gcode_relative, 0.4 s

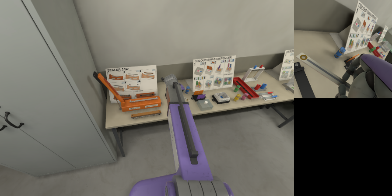R 711 -199 136, -1 0 -100, 46 -89 0, 0, tips 18 35 104, 19 60 104, 7 33 73, -8 29 66, -17 31 58. Base. Head -10 47. Camera 35 157 867, 67 -12 -73, -17 -98 0

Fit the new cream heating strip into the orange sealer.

G91 G1 X2.4 Y78.4 Z-2.2 A0.1 B-0.2 C24.9 S0.5
